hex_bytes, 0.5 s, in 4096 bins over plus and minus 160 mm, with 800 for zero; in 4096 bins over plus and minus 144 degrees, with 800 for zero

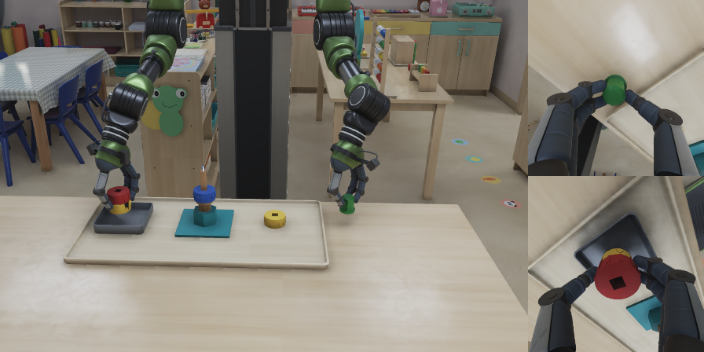R -349 600 1161, 1 100 0, 50 0 87, 45, tips 0 -31 145, 12 31 146, -12 32 146. L 203 598 1166, 6 100 4, -76 7 -64, 20, tips 0 18 145, 12 -21 146, -12 -17 146. Base. Camera 671, 0 42 91, 100 -1 0

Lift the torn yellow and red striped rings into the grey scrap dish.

7FA7FE837800800800C1E800800800800800800800800800800800800800800800F51800800800800800800800800800800800800
